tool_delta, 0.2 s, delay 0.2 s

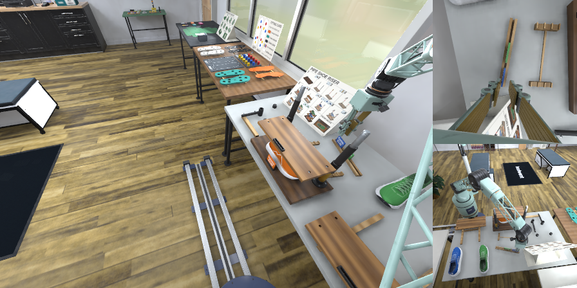R 729 624 661, 0 100 -2, -100 0 -4, 26. Base. Head 37 48. Camera 731, 0 74 67, 100 0 0

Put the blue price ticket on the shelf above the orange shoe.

R505495505500499504500 B500500500 E500500
